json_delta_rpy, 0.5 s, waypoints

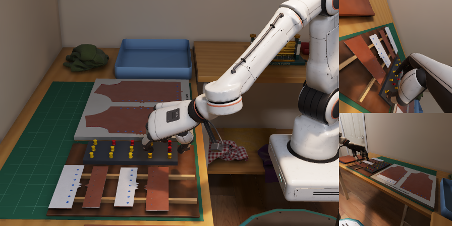R 550 165 92, 3 -55 -84, 100 2 2, 43, tips 21 22 176, 22 111 178, 9 62 105, -14 57 94, -30 55 85. Base. Camera 547 1293 785, -1 -89 -46, -100 0 1

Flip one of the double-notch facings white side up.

{"arm": {"position": {"x": 19.0, "y": 178.7, "z": -22.2}, "rotation": {"roll": -10.7, "pitch": -0.1, "yaw": 0.1}, "grip": 0.32, "thumb": {"thumb_x": 0.2, "thumb_y": -0.2, "thumb_z": -0.2}, "index": {"index_x": 0.1, "index_y": 0.4, "index_z": 0.2}, "middle": {"middle_x": 0.0, "middle_y": -0.1, "middle_z": -0.2}, "ring": {"ring_x": -0.1, "ring_y": 0.1, "ring_z": -0.1}, "little": {"little_x": 0.4, "little_y": -0.1, "little_z": 0.1}}, "base": {"forward": 0.1, "left": 0.2, "turn_left": 0.0}}
